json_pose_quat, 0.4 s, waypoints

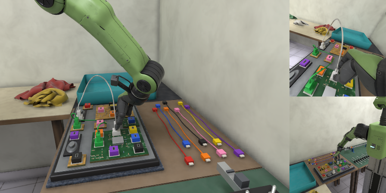R -56 -541 74, 11 35 -93, 97 -25 2, 6, tips 15 30 124, 16 59 124, 7 45 63, -10 43 56. Base. Camera -613 -375 359, 85 -41 -32, -44 -90 -1
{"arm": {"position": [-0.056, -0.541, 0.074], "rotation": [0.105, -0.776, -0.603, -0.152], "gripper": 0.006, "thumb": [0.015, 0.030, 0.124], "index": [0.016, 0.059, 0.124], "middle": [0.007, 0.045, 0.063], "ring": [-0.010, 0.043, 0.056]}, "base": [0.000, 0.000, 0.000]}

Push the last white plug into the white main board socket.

{"arm": {"position": [-0.054, -0.541, 0.068], "rotation": [0.123, -0.780, -0.601, -0.126], "gripper": 0.000, "thumb": [0.019, 0.067, 0.107], "index": [0.022, 0.029, 0.109]}}
